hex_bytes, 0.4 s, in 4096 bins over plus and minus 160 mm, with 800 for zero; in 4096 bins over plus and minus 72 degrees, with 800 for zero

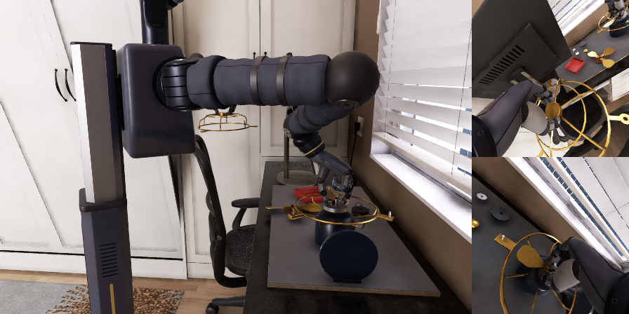R 259 319 844, -2 99 -10, 99 0 -16, 18, tips 16 25 124, 15 71 125, 7 44 69, -10 41 62, -22 40 55. L -54 129 1357, -1 100 0, -100 -1 8, 33, tips 15 -24 124, 23 -71 126, 7 -72 125, -10 -43 56, -22 -42 51. Base. Camera 454, 0 23 97, 100 2 0

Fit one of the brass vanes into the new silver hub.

7FB8007DA800800800FD18078C57D88117707E67FC7F67FD8017FF7F48047FA802800800800800800800CFA800800800800800800800800800800800800800800800800800800
